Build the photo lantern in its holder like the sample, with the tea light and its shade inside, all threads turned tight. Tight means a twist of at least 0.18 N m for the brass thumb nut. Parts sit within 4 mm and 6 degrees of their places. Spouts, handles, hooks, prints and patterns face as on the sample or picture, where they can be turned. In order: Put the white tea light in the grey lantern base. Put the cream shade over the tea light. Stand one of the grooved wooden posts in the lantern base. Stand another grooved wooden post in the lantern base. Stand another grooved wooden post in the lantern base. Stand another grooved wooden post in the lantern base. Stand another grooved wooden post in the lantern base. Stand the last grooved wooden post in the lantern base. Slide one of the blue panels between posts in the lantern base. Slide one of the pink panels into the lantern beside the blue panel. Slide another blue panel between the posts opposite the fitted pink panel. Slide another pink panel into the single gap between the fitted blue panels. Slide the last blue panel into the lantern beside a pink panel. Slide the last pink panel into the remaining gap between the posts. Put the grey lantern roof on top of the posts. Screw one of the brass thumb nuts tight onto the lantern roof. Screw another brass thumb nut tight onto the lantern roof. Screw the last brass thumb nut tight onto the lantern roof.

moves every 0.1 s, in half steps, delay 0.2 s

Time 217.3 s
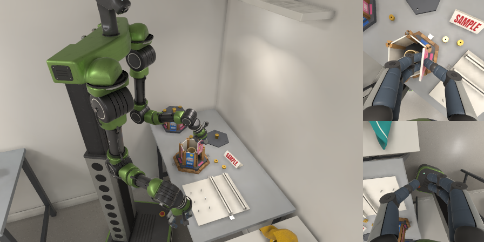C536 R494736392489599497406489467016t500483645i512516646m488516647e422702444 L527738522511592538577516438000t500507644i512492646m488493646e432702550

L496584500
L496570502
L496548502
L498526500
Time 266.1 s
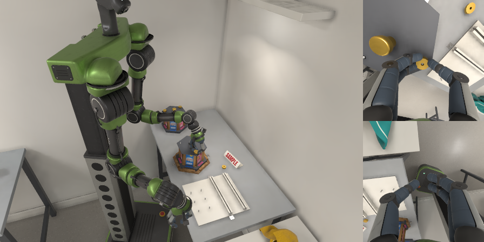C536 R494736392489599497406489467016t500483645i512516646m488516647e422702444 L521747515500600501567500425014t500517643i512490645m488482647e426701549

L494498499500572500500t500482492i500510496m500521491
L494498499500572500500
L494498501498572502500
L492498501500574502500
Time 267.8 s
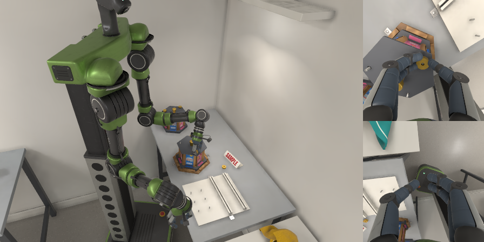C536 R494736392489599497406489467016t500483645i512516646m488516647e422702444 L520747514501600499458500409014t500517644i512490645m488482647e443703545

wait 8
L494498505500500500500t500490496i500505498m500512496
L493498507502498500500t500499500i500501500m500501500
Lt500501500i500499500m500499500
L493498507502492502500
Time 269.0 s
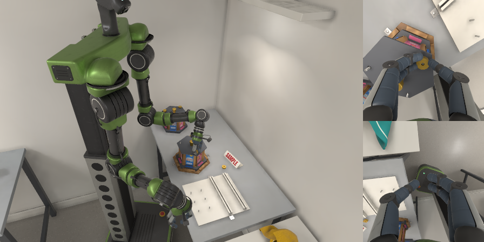C536 R494736392489599497406489467016t500483645i512516646m488516647e422702444 L520747514501600499459500409016t500519644i512490645m488482647e443703545

L492500505500474502500t500500499i500498500m500498500
L492500505500450502500t500502500i500497500m500497500
L492500505500424500500t500503500i500495500m500496500
L492500505502406500500i500495500
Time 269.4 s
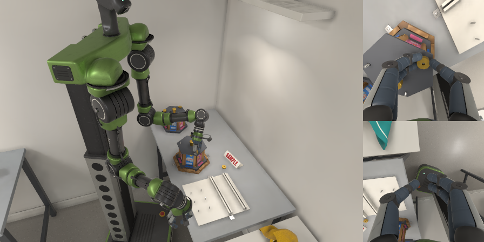C536 R494736391489599497406489467016t500483645i512516646m488516647e422702444 L521747514500600500471500404020t500521644i512489645m488480647e441703545

L496500504500394500500i500497500
L498500502500390498500i500499500
L500500500500390498500i500501500
L500500500500392498500t500503501i500501501m500505499
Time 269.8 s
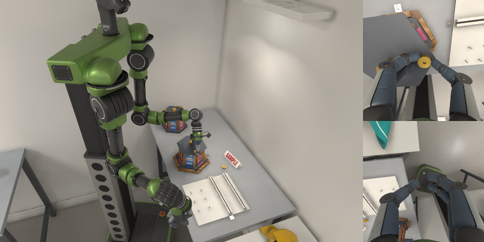C536 R494736392489599497406489467016t500483645i512516646m488516647e422702444 L520747515499600501529501404027t500524644i512484645m488477647e431702547

L500498500500400498500i500501502m500506500
L498498500500416498500
L498498500500446498500m500505500
L498498500500476498500t500498500i500502499m500502499
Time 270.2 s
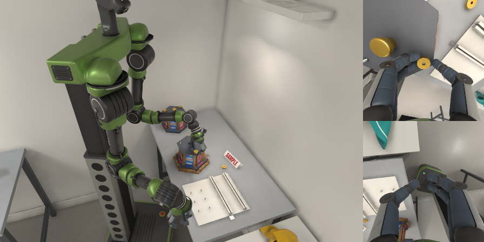C536 R494736392489599497406489467016t500483645i512516646m488516647e422702444 L520747515499600501578501437027t500527645i512485647m488481647e424701550

Lt500490497i500507497m500507497
Lt500482494i500513495m500513495
Lt500479492i500516493m500517493
Lt500485494i500512495m500515494
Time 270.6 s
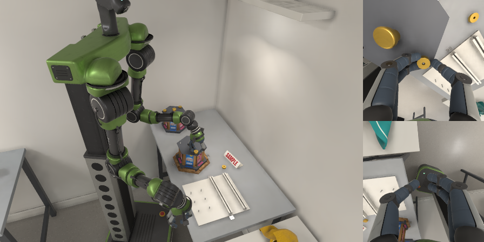C536 R494736392489599497406489467016t500483645i512516646m488516647e422702444 L520747515500600501584501446018t500521644i512488645m488483646e424701551

Lt500485495i500512495m500516494
hold
L498498500500510500500
L498498500498530500500
L498498498498548500500
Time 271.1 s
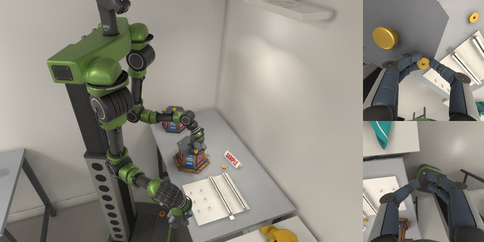C536 R494736392489599497406489467016t500483645i512516646m488516647e422702444 L520747515499600501583501444017t500520644i512489645m488484646e424701551

L498498498500562500500t500484494i500513495m500516494
L498498498500568500500t500482493i500515494m500517493
L498498500500572500500
L498498500498564500500i500516493
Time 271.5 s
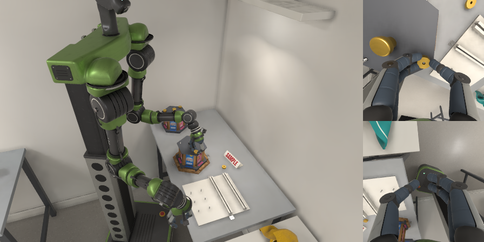C536 R494736392489599497406489467016t500483645i512516646m488516647e422702444 L520747515499600501562501421016t500520644i512488646m488485646e426701549

L498498500498550500500
L498498500498536500500
L498498500500528500500
L498498500500526500500
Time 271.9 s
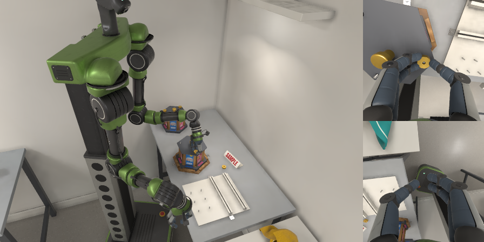C536 R494736392489599497406489467016t500483645i512516646m488516647e422702444 L520747515500600500534500406016t500520644i512488646m488486646e430702547

L498498500500526500500
L498498500500526500500
L498498500500524500500
L498498500500496500500
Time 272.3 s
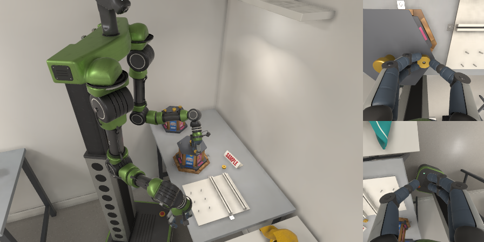C536 R494736392489599497406489467016t500483645i512516646m488516647e422702444 L520747515500600500520500402016t500520644i512488646m488486646e432702546

hold
Li500518492m500515494
hold
hold
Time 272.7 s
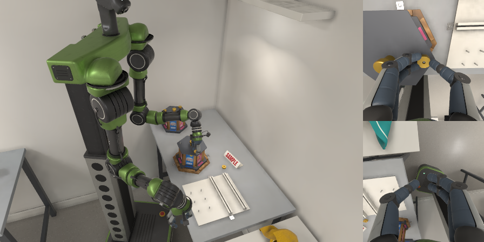C536 R494736392489599497406489467016t500483645i512516646m488516647e422702444 L520747515500600500522500402016t500520644i512488646m488486646e431702546

L498498500500498500500t500487496i500513495m500510496
L498498500500496500500t500496499i500504499m500503499
L498498500500496500500t500501500i500499500m500499500
Lt500502500i500498500m500498500
Lt500503500i500497500m500497500
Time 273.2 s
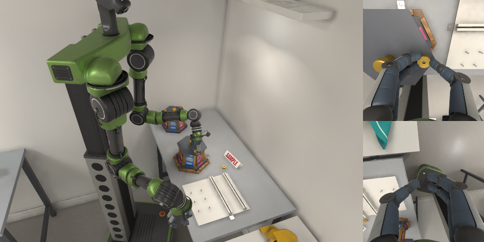C536 R494736392489599497406489467016t500483645i512516646m488516647e422702444 L520747515500600500524500403019t500521644i512486646m488484646e431702547

L498498500t500504500i500496500m500497500
L498492502500504500500
L500484502t500500499i500497500m500497500
L514474501t500499501i500494500m500495500
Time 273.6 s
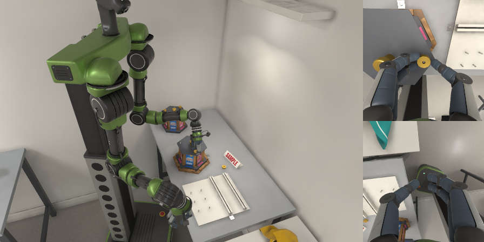C536 R494736392489599497406489467016t500483645i512516646m488516647e422702444 L520747515500600500524501403026t500525644i512483646m488481647e431702547

L534468501500500500500t500502501i500491500m500493500
L568476502500496500500
L598494501500492500500t500503501m500496500
L619520502500488500500
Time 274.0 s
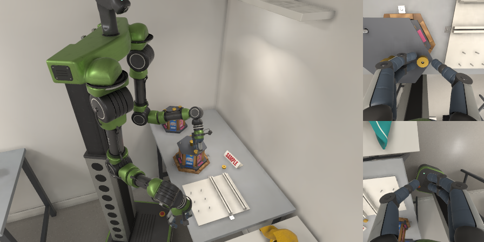C536 R494736392489599497406489467016t500483645i512516646m488516647e422702444 L525742515500600500523500403034t500526645i512475647m488475647e437703545

L625542501500488500500
L617566502500486498500
L606586501500486498500
L597602502500486498500
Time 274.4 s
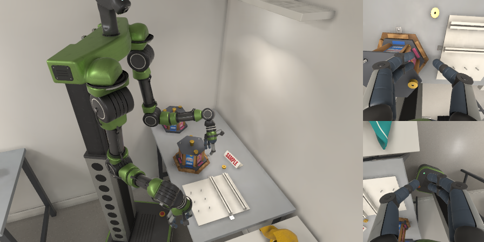C536 R494736392489599497406489467016t500483645i512516646m488516647e422702444 L546748515499600500530501405038t500528645i512473647m488473647e456702543

L591608502500488498500
L579602503500488498500
L566588502500490498500
L544562500
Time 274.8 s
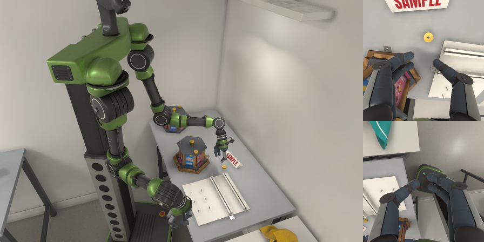C536 R494736392489599497406489467016t500483645i512516646m488516647e422702444 L562766515499600500537501407038t500528645i512473647m488473647e471699541

L524536500500496496500
L510514501
hold
hold
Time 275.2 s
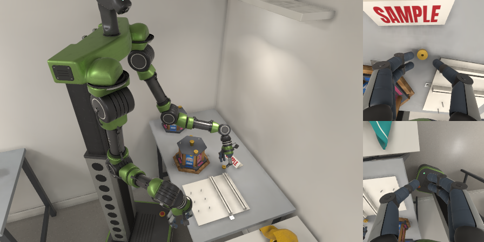C536 R494736392489599497406489467016t500483645i512516646m488516647e422702444 L568774515500600500540500408038t500528645i512473647m488473647e478696541

L496500500500500500500
hold
L498500500
hold
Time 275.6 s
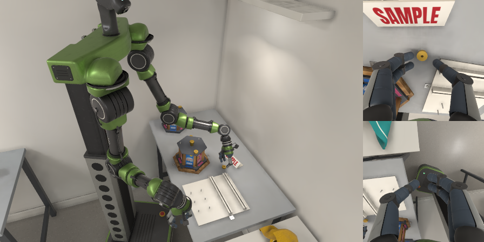C536 R494736392489599497406489467016t500483645i512516646m488516647e422702444 L568774515500600500540500409038t500528645i512473647m488473647e478696541

hold
hold
L496508500
L496520500
L496534500
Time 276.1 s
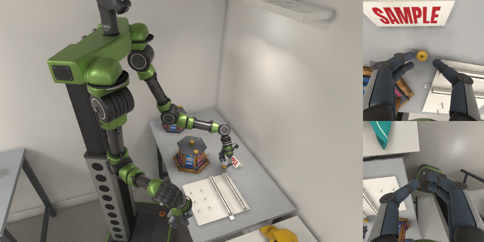C536 R494736392489599497406489467016t500483645i512516646m488516647e422702444 L568775515500600500540500409038t500528645i512473647m488473647e478696541

L496540500t500496500i500504500m500504500
L498534500t500488500i500512500m500512500
L498524500t500488500i500512500m500512500
Lt500497499i500502499m500502499
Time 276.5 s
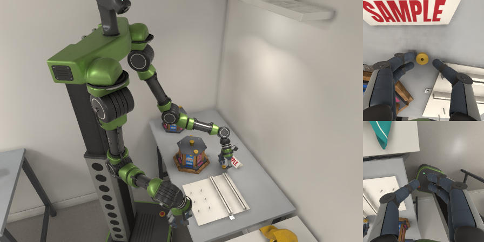C536 R494736392489599497406489467016t500483645i512516646m488516647e422702444 L568781515500600500540500409030t500524646i512477647m488477647e480695540

Lt500494497i500505498m500505498
Lt500488494i500509496m500509496
Lt500484494i500512496m500512496
hold
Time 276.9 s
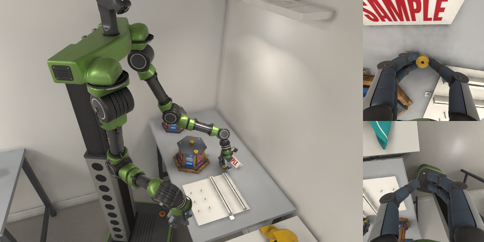C536 R494736392489599497406489467016t500483645i512516646m488516647e422702444 L568783515500600500540500409018t500517644i512482646m488482646e481695540

Lt500487495m500512496
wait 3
L496488502500498500500
L494474505500496500500
L483446512500488500500
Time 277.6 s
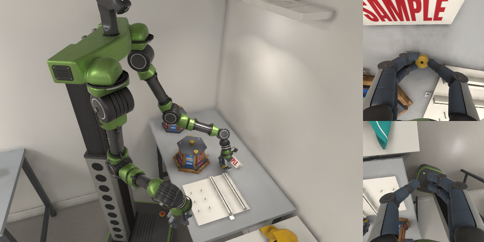C536 R494736392489599497406489467016t500483645i512516646m488516647e422702444 L568782515500600500541500409017t500516644i512482646m488482646e481695540

L470420521500480500500
L449398533500468500500
L434384544500458500500
L422378551500452500500
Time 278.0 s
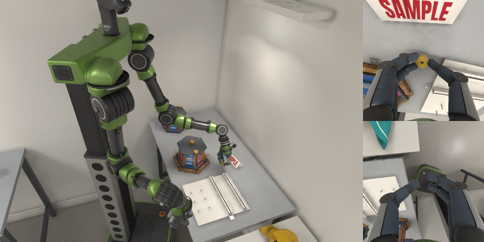C536 R494736392489599497406489467016t500483645i512516646m488516647e422702444 L564771518500600500550500413017t500516644i512482646m488482646e470699542

L416378553500448500500
L409390558500448502500
L401406565500448502500
L392428572500448502500
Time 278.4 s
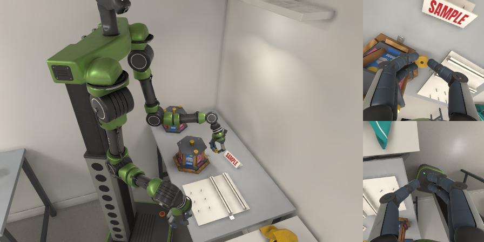C536 R494736392489599497406489467016t500483645i512516646m488516647e422702444 L550751527501600500573499431017t500516644i512482646m488482646e451703544

L386450574500450502500
L395474567500456500500
L416494553502466500500
L447506535502478502500
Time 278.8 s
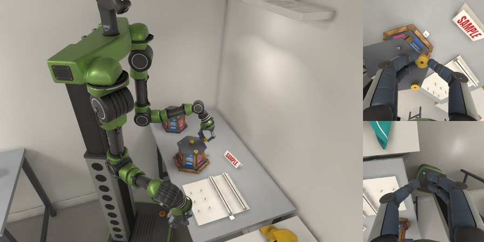C536 R494736392489599497406489467016t500483645i512516646m488516647e422702444 L532741539500600499589499455017t500516644i512482646m488482646e432702544

L472510519502488502500
hold
hold
hold
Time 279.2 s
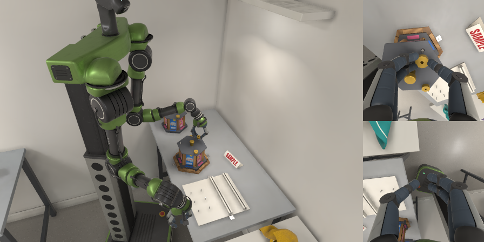C536 R494736392489599497406489467016t500483645i512516646m488516647e422702444 L525742543500600500593500464017t500516644i512482646m488482646e424701543

L498500500
hold
hold
hold
hold
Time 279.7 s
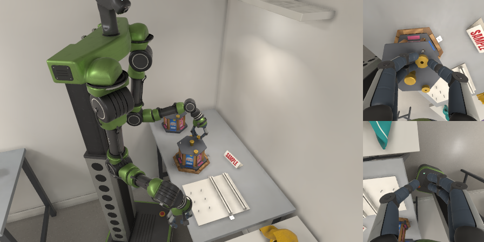C536 R494736392489599497406489467016t500483645i512516646m488516647e422702444 L525742543500600500593500464017t500516644i512482646m488482646e424701543

hold
L498500502t500488496i500512496m500513496
L501500506
L501500508
L503500510
L503502512
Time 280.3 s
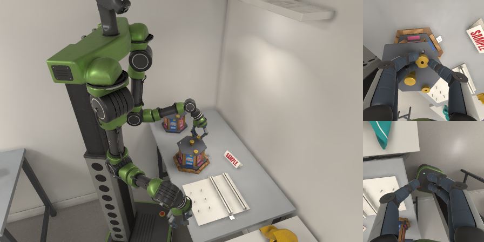C536 R494736392489599497406489467016t500483645i512516646m488516647e422702444 L526742544500600500593500464017t500517644i512483646m488483646e425701543

L503502512
L501504510
L501506506
L498508504
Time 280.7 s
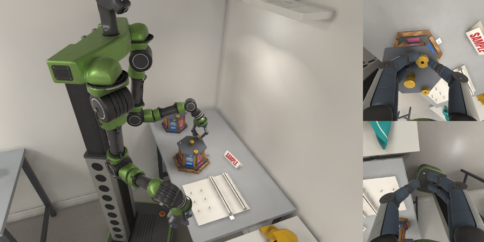C536 R494736392489599497406489467016t500483645i512516646m488516647e422702444 L527743546500600500593500464017t500517644i512483646m488483646e426701543

L498510502
L498512500
L498512500
L498498500
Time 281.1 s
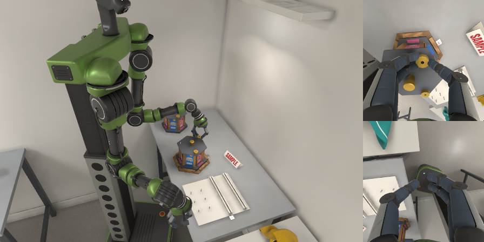C536 R494736392489599497406489467016t500483645i512516646m488516647e422702444 L527745546500600500593500464017t500517644i512483646m488483646e426701542

hold
hold
hold
hold
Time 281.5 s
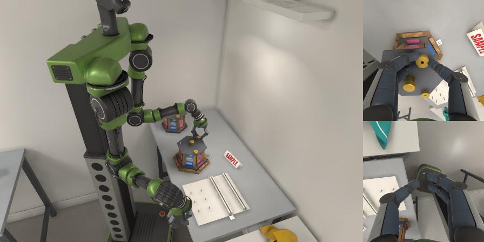C536 R494736392489599497406489467016t500483645i512516646m488516647e422702444 L527745546500600500593500464017t500517644i512483646m488483646e425701542

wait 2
L498496500
L498494500
L498494500
hold
